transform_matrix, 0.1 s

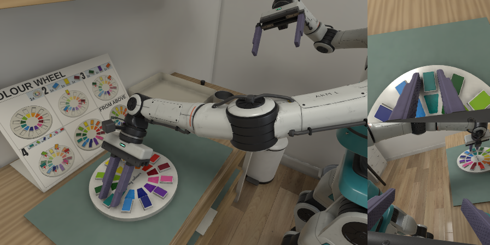R 400 -38 340, -27 81 -52, 90 2 -43, 128. L 563 570 41, -4 58 -81, 100 7 0, 33. Base. Camera 193 780 576, 46 -67 -58, -81 -59 4
right matrix: 0.333 0.904 -0.267 0.400 0.584 0.025 0.811 -0.038 0.740 -0.426 -0.520 0.340; gripper: 0.128
left matrix: -0.059 0.997 -0.041 0.563 0.810 0.072 0.582 0.570 0.584 0.001 -0.812 0.041; gripper: 0.033
base: 0.000 0.000 0.000

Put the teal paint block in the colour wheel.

right matrix: 0.333 0.904 -0.267 0.400 0.584 0.025 0.811 -0.037 0.740 -0.426 -0.520 0.340
left matrix: -0.060 0.997 -0.041 0.563 0.811 0.073 0.581 0.571 0.582 0.002 -0.813 0.046; gripper: 0.038
